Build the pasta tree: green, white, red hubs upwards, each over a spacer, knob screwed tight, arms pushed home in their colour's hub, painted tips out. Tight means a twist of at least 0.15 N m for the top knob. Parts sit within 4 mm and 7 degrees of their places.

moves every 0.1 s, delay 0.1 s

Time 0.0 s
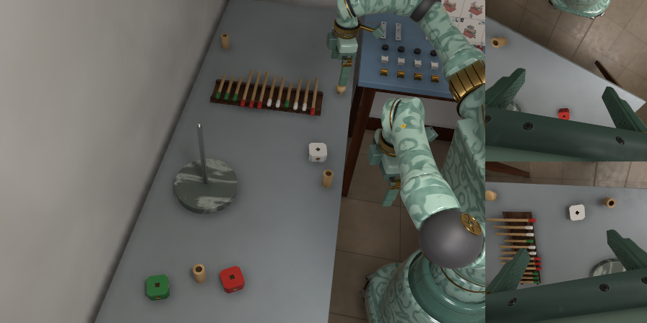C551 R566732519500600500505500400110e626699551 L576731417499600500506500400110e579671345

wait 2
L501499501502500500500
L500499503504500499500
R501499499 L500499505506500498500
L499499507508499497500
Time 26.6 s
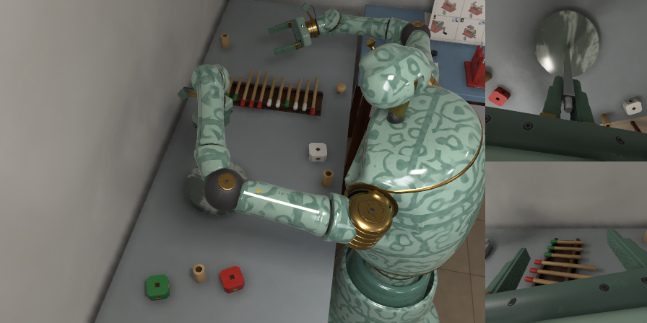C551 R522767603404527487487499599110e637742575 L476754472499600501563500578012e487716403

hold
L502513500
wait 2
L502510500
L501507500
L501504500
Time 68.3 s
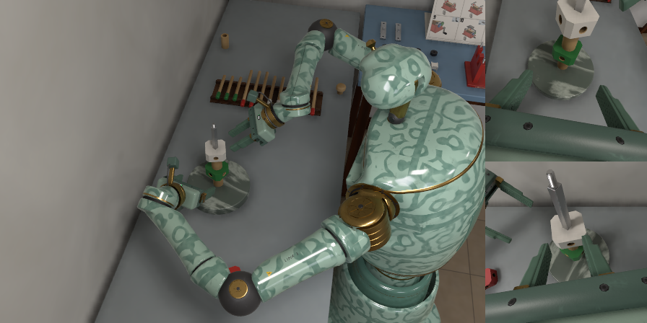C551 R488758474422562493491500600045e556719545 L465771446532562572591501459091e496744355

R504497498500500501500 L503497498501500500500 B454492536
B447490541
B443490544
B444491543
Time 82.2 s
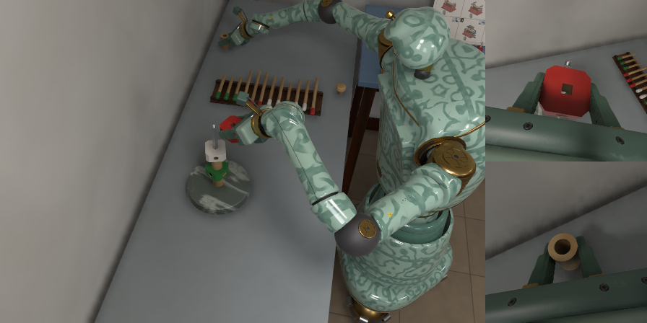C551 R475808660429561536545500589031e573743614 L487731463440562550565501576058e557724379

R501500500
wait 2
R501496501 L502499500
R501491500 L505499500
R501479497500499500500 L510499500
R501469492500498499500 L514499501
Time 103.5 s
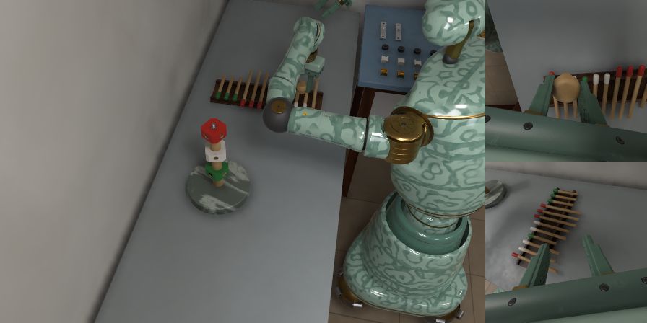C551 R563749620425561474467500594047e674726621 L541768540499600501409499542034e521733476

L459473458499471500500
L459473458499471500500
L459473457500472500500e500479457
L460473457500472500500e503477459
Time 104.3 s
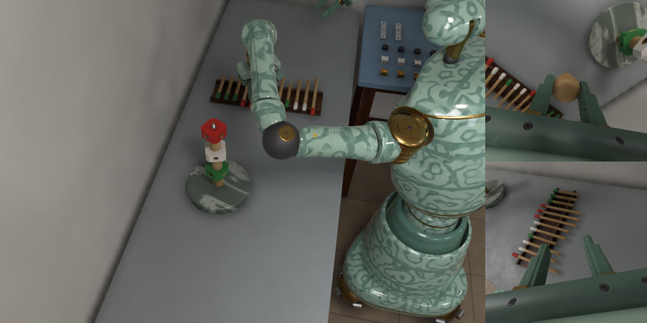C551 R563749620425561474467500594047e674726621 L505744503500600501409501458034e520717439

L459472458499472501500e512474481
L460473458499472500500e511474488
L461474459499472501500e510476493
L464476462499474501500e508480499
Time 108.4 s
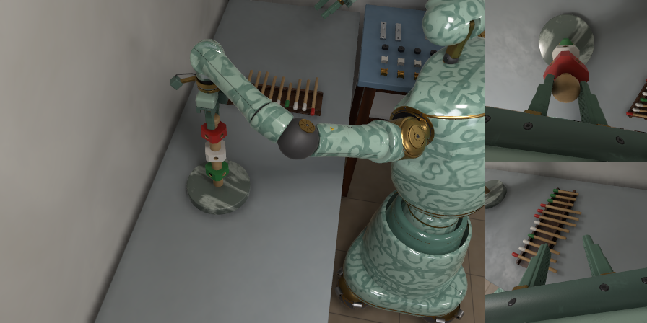C551 R564749620425561474467500594047e674726621 L476738474500600500531500595035e527702427

L499500500501556500500e499502500
L499500500501555501500
L499500500501555500500
L499500500500555500500e501499500
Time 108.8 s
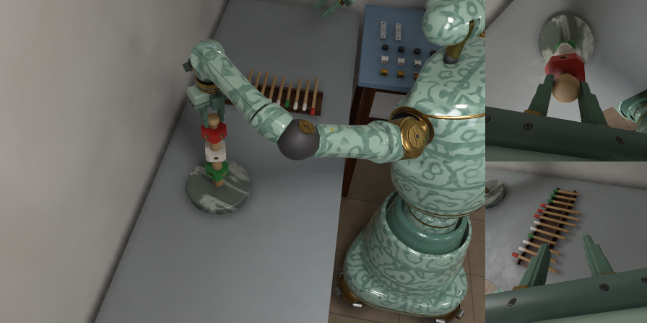C551 R563749620425561474467500594047e674726621 L476738474500600501592500538035e527703427

L500500501500555501500
L500500501501555500500e499502500
L500500500501555500500
L500500500500556500500
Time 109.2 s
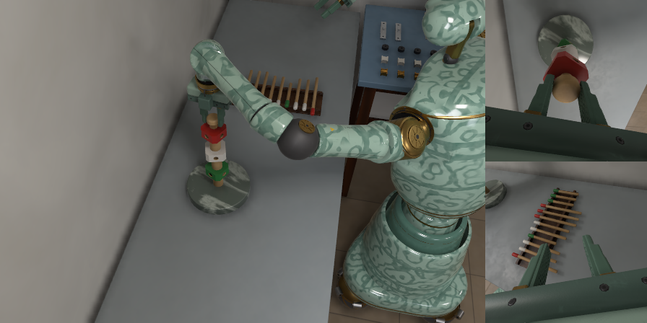C551 R563749620425561474467500594047e674726621 L476738474500600501590500456035e527702427

R500500500 L500500500500554500500
L500500500501543500500
L500500500500531500500
L500500500500517501500
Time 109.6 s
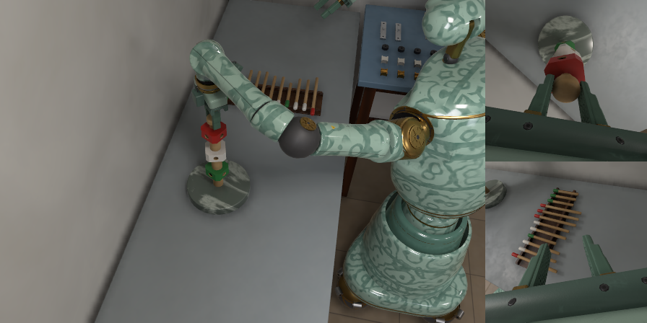C551 R563749620425561474467500594047e674726621 L476738474501600500538500408035e528701427

hold
hold
L500500500501500500510
hold
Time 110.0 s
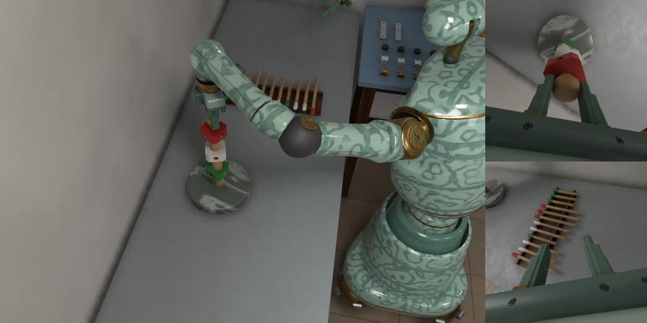C551 R563749620425561474467500594047e674726621 L476738474500600500529500404037e528701427

hold
hold
L501499500500498500500
L501499499500488500500
L500499499500476500500
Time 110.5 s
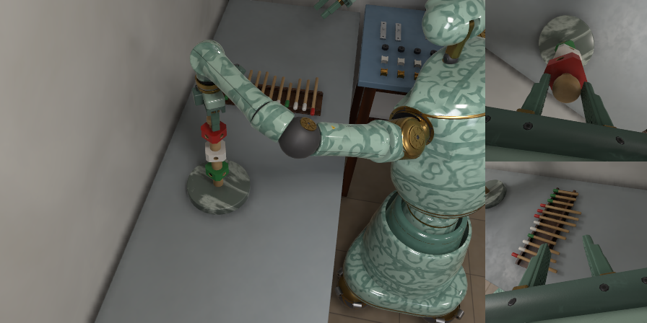C551 R563749620425561474467500594047e674726621 L476738474500600501530501405045e528701427

L500499499500463500500e497507500
L501500499500452500500
L501500499500447500500
L501499499500447500500
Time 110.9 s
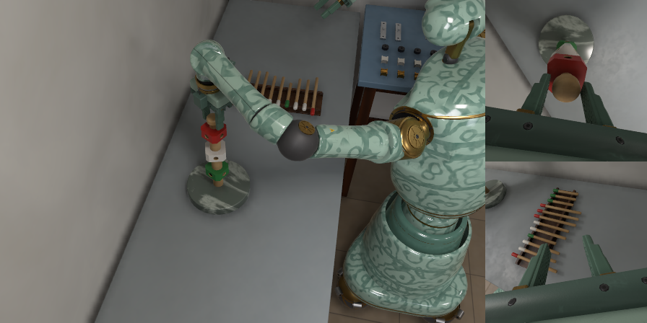C551 R563749620425561474467500594047e674726621 L476738474500600501575501434045e527703426

L501499500500448500500
L500500500500447500500
L500500500500446500500
L501499500500447500500
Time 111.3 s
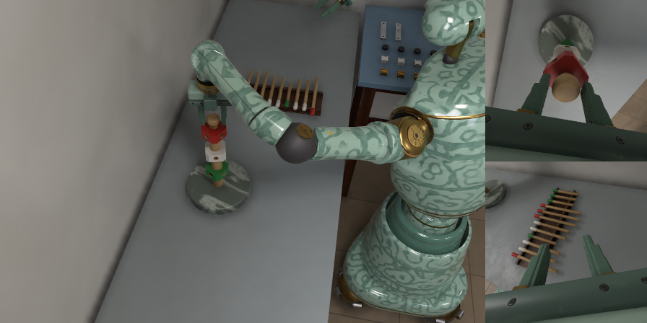C551 R563749620425561474467500594047e674726621 L476738474499600501600501510045e527705426

L501499499500447500500
L500500499500447500500
L500500500500447500500
L501500500500447500500
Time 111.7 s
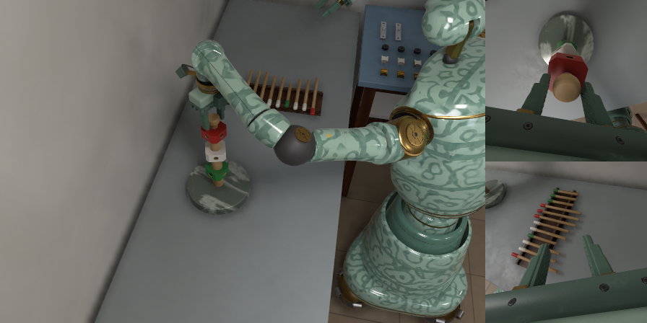C551 R563749620425561474467500594047e674726621 L476738473499600501561500579045e526707426

L501499499500447500500
L500499499500447500500
L500500500500447500500e500498501
L501500500500447500500
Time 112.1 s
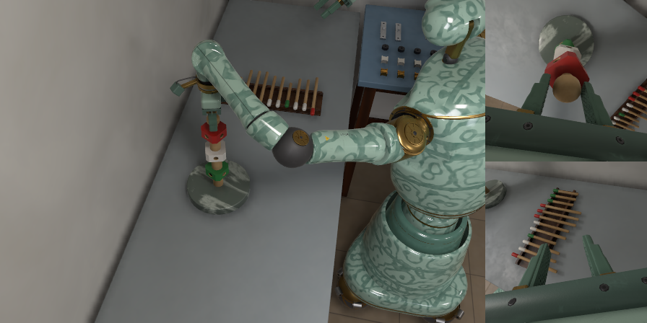C551 R563749620425561474467500594047e674726621 L476738473499600501483499599045e525709427

L501499499500447500500
L501500499500447500500e500499500
L500500500500447500500
L501498500500447500500e500499501
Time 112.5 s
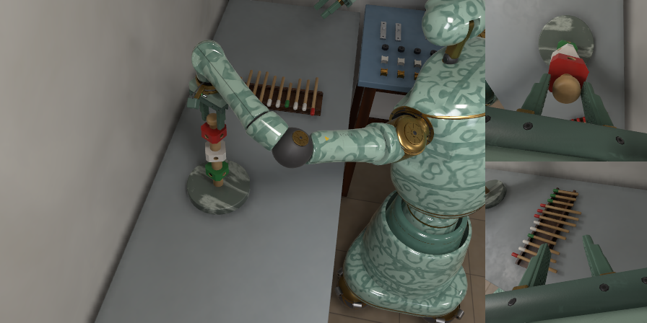C551 R563749620425561474467500594047e674726621 L476738473499600500416499555045e525709427

L501499500500447499500
L501499500500447500500e501498500
L500500499500447500500
L501499499500447500500e500499500
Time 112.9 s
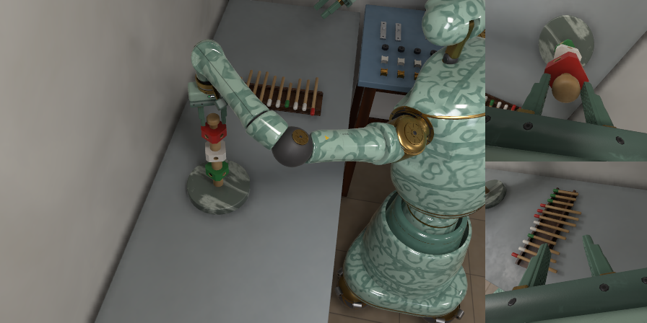C551 R563749620425561474467500594047e674726621 L476738474500600500403500476045e525709427

L501500499500447500500
L501500500500450500500
L500500500500459500500
L500499500500470500485
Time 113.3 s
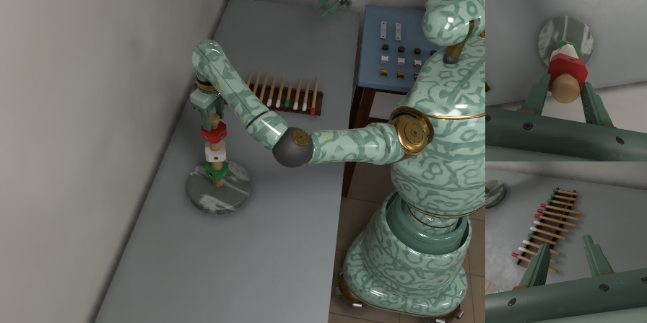C551 R563749620425561474467500594047e674726621 L476738473500600500450500414045e525710427

L501499499500484500500
L501499499501495500500
hold
L500499499500502500500
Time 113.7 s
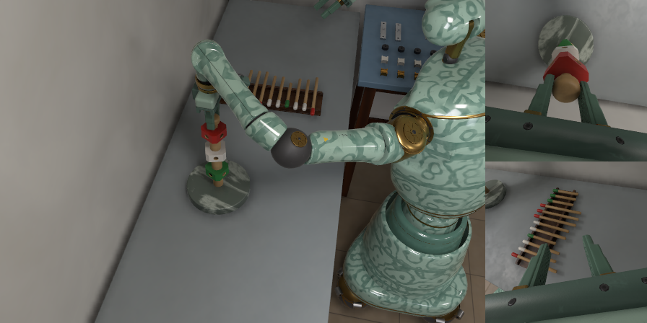C551 R563749620425561474467500594047e674726621 L476738474500600500476500403035e524711427

L500499499500512500500
L500499499500525501500
L500499499500539500500
L500499499500549500500
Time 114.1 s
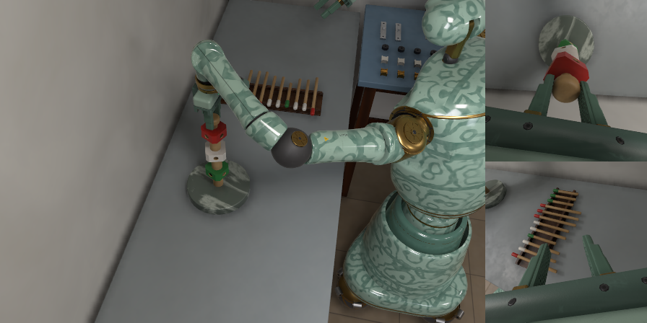C551 R563749620425561474467500594047e674726621 L476738474500600500459500409035e525710427

L500499499500554500500
L500500499500554500500
L500500499500554500500
L500500499500555500500
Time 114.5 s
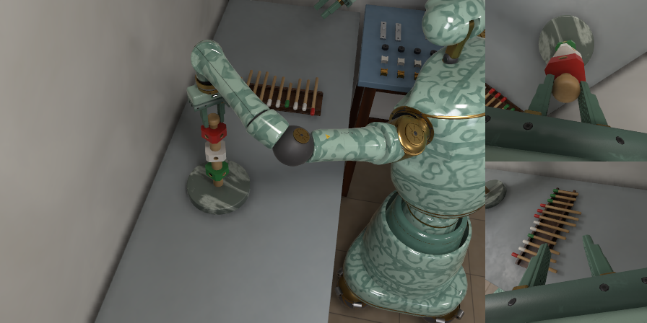C551 R563749620425561474467500594047e674726621 L476738474500600500406500465035e525708427

L500500499500554500500
L501500499500554500500
L501500499500554500500
L500500499500554500500
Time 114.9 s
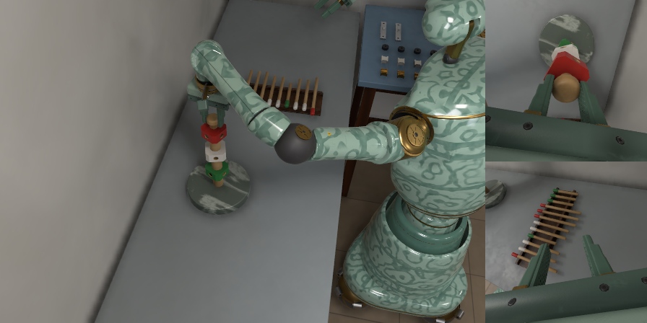C551 R563749620425561474467500594047e674726621 L476738474500600500412500547035e526706427

L500500499500554501500
L501500499500554501500
L501500499500555500500
L501500499500555500500
